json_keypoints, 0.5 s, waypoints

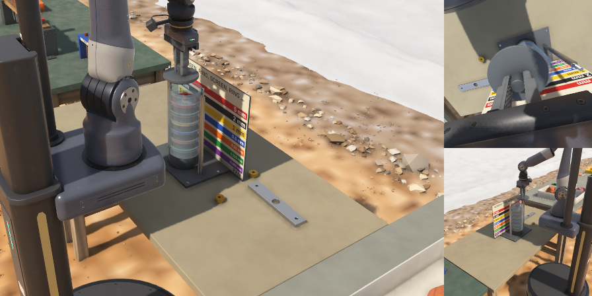R 338 124 353, 0 -1 -100, -1 100 -1, 21. Base. Camera -413 -1075 975, 51 67 -53, 81 -58 5
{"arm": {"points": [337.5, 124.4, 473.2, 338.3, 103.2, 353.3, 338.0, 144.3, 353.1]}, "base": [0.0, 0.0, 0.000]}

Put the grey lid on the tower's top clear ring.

{"arm": {"points": [370.6, 152.3, 438.3, 372.3, 137.4, 318.3, 372.0, 167.2, 318.3]}, "base": [-0.3, -0.2, 0.000]}
